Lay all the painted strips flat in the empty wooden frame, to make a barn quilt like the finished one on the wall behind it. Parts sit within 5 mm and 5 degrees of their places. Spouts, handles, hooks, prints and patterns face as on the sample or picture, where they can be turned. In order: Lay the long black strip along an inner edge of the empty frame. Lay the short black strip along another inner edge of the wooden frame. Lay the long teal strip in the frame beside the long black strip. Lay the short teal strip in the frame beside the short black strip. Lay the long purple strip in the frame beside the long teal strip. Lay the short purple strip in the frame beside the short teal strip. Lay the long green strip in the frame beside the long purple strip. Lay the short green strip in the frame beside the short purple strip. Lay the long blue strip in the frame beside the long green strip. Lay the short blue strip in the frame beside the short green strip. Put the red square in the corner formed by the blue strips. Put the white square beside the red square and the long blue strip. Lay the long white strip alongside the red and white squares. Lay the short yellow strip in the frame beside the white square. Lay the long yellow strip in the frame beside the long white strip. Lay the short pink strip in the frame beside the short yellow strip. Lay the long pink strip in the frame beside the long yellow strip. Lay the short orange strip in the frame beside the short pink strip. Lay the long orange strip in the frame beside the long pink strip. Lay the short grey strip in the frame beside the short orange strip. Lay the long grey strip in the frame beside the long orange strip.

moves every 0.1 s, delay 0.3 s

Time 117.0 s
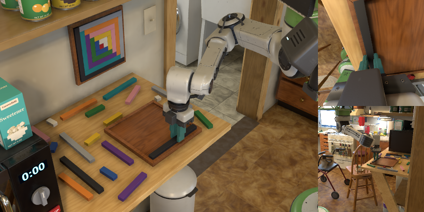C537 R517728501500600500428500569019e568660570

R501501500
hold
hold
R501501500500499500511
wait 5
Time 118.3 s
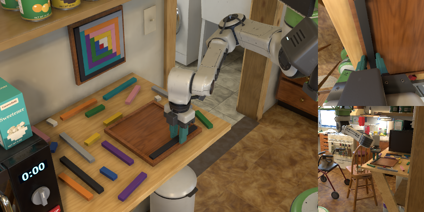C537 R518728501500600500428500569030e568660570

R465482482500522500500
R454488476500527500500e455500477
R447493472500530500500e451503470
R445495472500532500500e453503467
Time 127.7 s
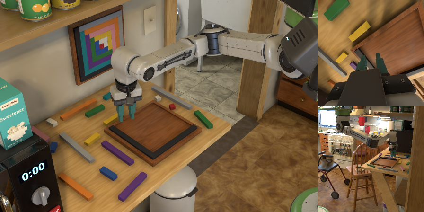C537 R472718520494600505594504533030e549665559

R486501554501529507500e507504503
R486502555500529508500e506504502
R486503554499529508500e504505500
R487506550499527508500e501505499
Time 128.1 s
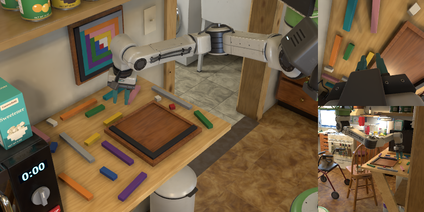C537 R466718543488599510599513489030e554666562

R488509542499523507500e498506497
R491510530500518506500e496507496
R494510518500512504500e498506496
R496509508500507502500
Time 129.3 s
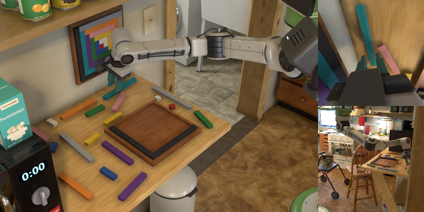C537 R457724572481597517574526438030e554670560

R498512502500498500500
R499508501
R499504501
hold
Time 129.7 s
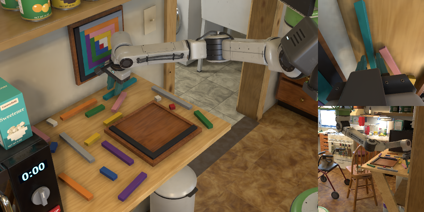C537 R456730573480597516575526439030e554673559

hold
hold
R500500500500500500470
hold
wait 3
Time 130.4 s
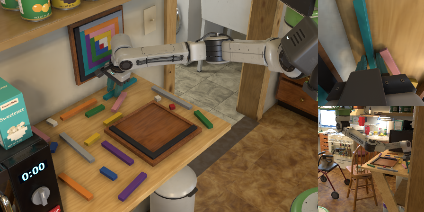C537 R456731574479597516576526440030e553673558

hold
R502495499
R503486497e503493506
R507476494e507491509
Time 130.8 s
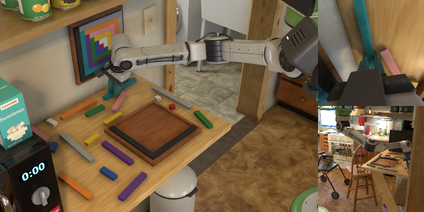C537 R456731573479597516575526440020e553673558

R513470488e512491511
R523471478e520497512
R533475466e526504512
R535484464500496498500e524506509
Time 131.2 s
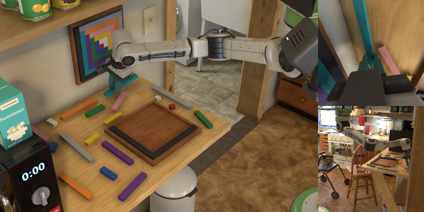C537 R459722571479596516575526440020e557671562

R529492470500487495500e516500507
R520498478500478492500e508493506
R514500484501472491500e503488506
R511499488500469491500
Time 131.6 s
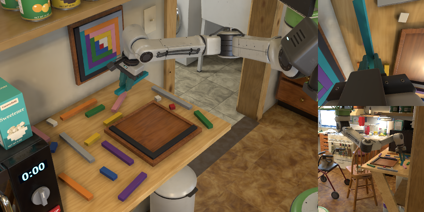C537 R470715559480597516578526444020e565672565

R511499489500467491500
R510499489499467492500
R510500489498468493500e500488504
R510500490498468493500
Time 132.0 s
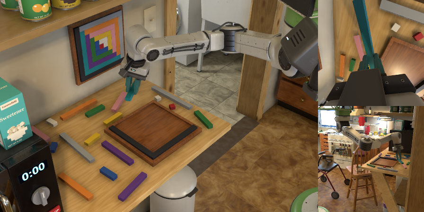C537 R477715552488599509598514487020e567667568

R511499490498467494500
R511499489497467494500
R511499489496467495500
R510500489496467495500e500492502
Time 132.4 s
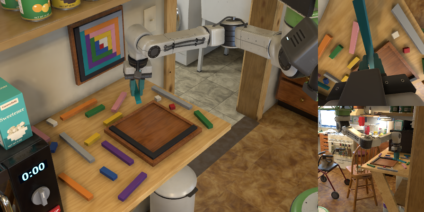C537 R481715548494600503596505528020e567663569

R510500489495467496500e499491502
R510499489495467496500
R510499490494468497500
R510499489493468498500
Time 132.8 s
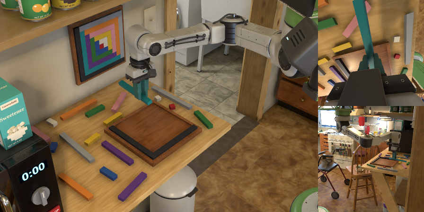C537 R486715543502600496568502573020e567660570

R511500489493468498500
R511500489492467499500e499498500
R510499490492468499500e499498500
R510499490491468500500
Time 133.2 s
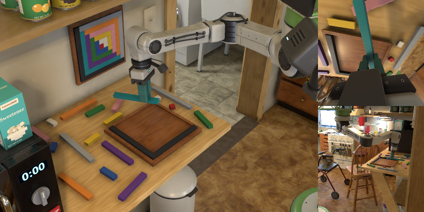C537 R490715538510599489527508596020e567660570

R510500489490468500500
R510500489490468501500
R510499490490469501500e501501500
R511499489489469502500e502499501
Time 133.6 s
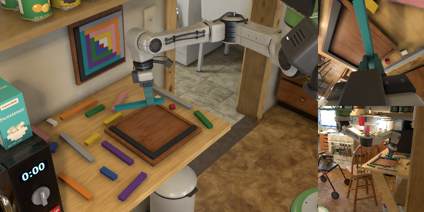C537 R495715534517597482481521596020e567660570

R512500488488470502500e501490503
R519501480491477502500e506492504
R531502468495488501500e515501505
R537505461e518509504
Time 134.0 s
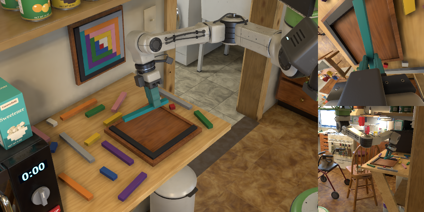C537 R499715529524594476441534573020e567659570

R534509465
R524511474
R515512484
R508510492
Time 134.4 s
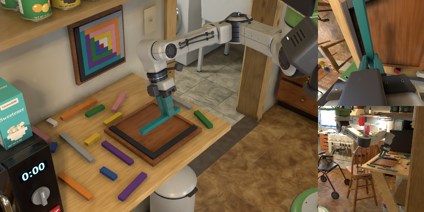C537 R513717515526593475433536565020e573661572

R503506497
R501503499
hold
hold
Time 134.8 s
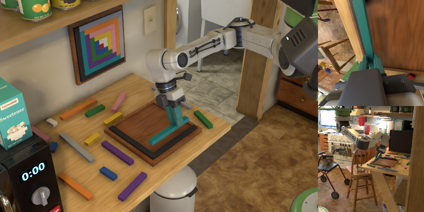C537 R517721511526593475433536565020e575665571

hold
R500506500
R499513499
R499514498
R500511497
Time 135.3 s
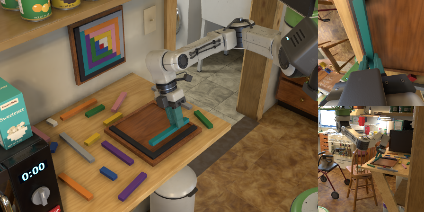C537 R517722511526593475433536565020e575666571

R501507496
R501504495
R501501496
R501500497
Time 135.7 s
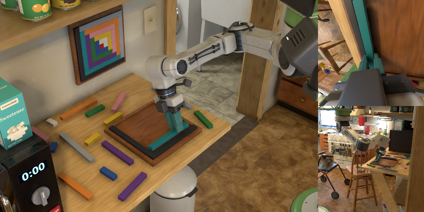C537 R517727510526593475433536565020e575669570

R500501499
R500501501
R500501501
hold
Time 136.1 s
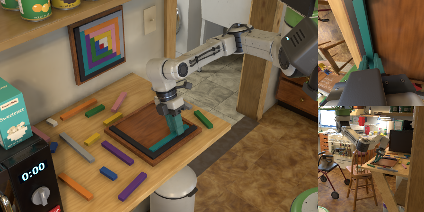C537 R517728509526593475433536565020e574669570

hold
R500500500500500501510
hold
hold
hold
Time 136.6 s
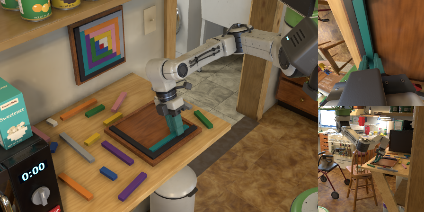C537 R517728509526593475433536565020e575669570

hold
hold
R499496500501500500500
R498487500501502499500
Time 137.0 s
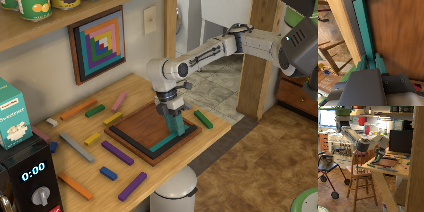C537 R517728509525593475433536565030e575669570

R491480500503507499500
R479478500506514499500
R464482500509520499500e470482495
R450487500510526499500e460482489
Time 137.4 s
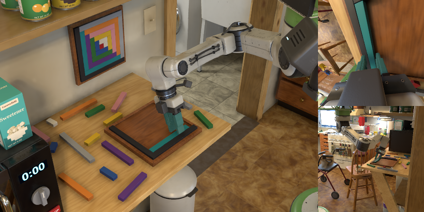C537 R516725509525594475435535567030e574668570

R443492500511529499500e457486484
R441496500511530500500e457490480
R440498501510530501500e459490478
R440499501510530501500
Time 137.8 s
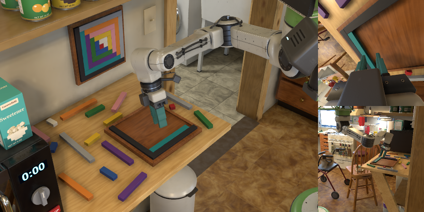C537 R497718509519596482465524591030e558660566

R440500500509530502500
R440501500509531503500
R441502501508531503500e465495467
R441504500508531504500e463493462
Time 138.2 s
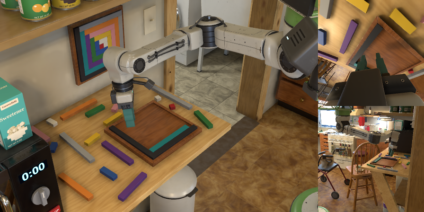C537 R471717508512599489507510599030e541657555

R445505500507528504500e468494461
R453506501506524504500
R464507502504519504500
R476509501503513503500
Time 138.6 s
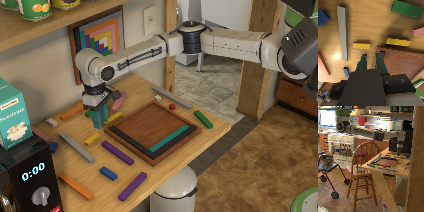C537 R447719508505600496549501587030e525654539

R487508501502508502500
R494505501
R499503501
hold
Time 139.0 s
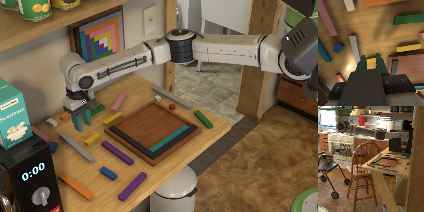C537 R436722508501600500566500575030e519655528

hold
hold
B501500500
B505501500
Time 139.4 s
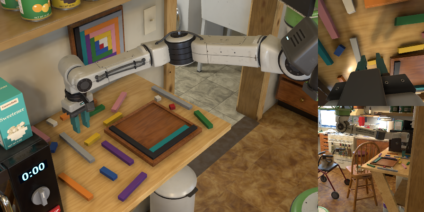C537 R435722508500600500567500574030e519655527

B511502500
B517503500
B522503500
B526504500
B529504500
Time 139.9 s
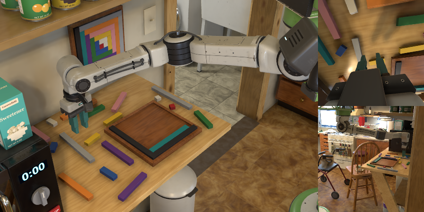C537 R432722506500600500567500575030e515655525

B532505500
B534505500
B535505500
B534505501
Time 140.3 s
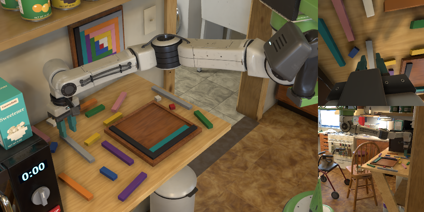C537 R422722501500600500567500575030e503655519

R500499500 B532505500
B530505500
B527504500
B523503500
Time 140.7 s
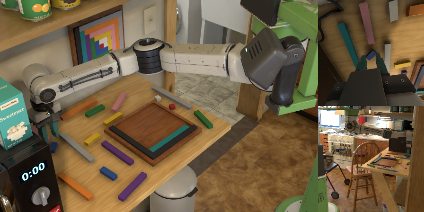C537 R408723493500600500566500575030e490655512

B517502500
B512502500
B507501500
hold
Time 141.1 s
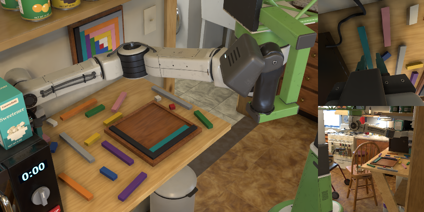C537 R398722488500600500567500575030e481655507

hold
hold
hold
hold
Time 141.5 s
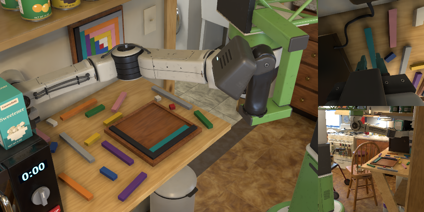C537 R396722487500600500567500575030e479655506

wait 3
R501508501
R502515502
R502517502
R501512501
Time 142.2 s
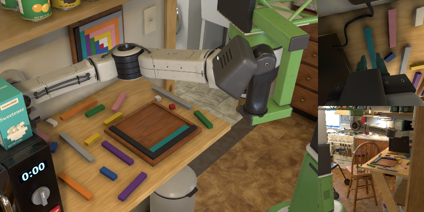C537 R396723487500600500567500575030e479656506

R501509500
R501506500
hold
hold
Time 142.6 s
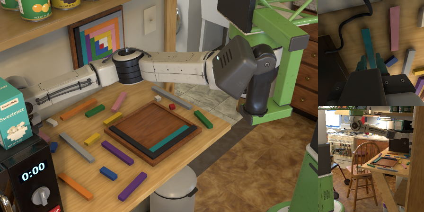C537 R397729487500600500567500575030e480659506

hold
hold
hold
R500499500
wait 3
R500499500500501500470
hold
R500499500500500500500
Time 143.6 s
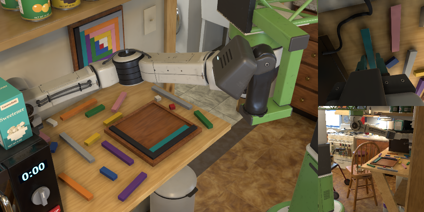C537 R397730487500600500567500575030e480660506

hold
hold
R501500500
R501495500
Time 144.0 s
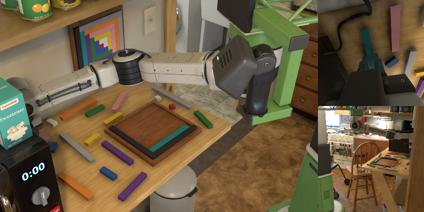C537 R397730487500600500567500574020e480660505

R501487500
R504477501
R512471503499500501500e511486524
R525471506498501502500e522489539
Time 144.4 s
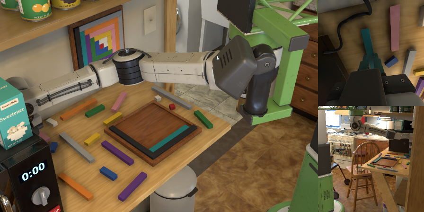C537 R397727487500600500567500574019e480659506

R541477509497501502500e536496550
R552486510497501502500e545504552
R557492511497500502500e547507547
R558496511497500502500e550509542
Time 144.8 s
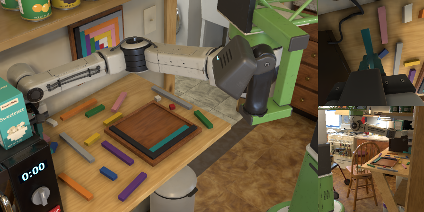C537 R407717490497600498567503574019e489655521

R557498512496501502500e551511536
R557499512496501501500e554511532
R558500511497500501500e554510527
R558501511497500502500e557511523
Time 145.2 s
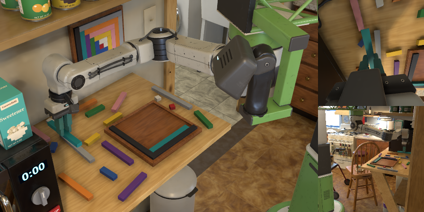C537 R430714495493600494568509573019e510658540

R557502511497501502500e560510520
R557503511497501502500
R557504511497501502500
R553506511497500502500
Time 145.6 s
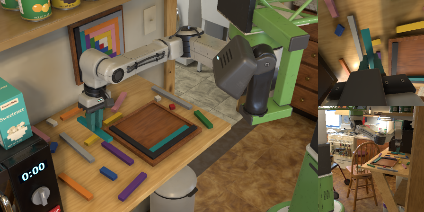C537 R451714499490599491568514572019e527662548

R545508509497500501500e554508501
R533509507
R521510504499500500500
R511509502
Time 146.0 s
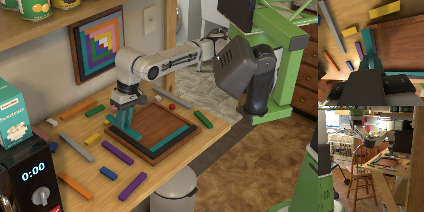C537 R476716505486598486568520571019e559667553

R504506501
hold
R501501500
hold
